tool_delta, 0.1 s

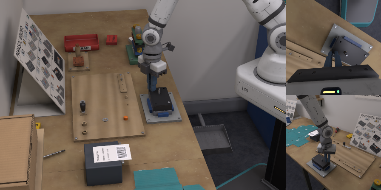R 37 962 1545, 1 100 0, 66 0 -75, 8. Base. Camera 1020, 0 54 84, 100 0 0

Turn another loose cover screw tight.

R500500500500500555492 B500500500
